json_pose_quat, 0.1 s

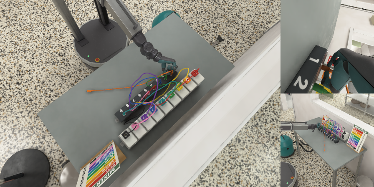R 912 103 58, 87 -25 -43, 28 96 0, 0, tips 16 34 105, 19 61 104, 7 32 70, -8 28 64, -17 31 56. Base. Camera 1078 -308 948, -20 18 -96, 61 79 2
{"arm": {"position": [0.912, 0.103, 0.058], "rotation": [0.528, 0.119, 0.838, -0.073], "gripper": 0.000, "thumb": [0.016, 0.034, 0.105], "index": [0.019, 0.061, 0.104], "middle": [0.007, 0.032, 0.070], "ring": [-0.008, 0.028, 0.064], "little": [-0.017, 0.031, 0.056]}, "base": [0.000, 0.000, 0.000]}

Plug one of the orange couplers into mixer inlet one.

{"arm": {"position": [0.889, 0.109, 0.078], "rotation": [0.529, 0.119, 0.837, -0.073], "gripper": 0.007, "thumb": [0.016, 0.028, 0.104], "index": [0.018, 0.067, 0.105], "middle": [0.007, 0.033, 0.078], "ring": [-0.008, 0.029, 0.070], "little": [-0.017, 0.031, 0.063]}}
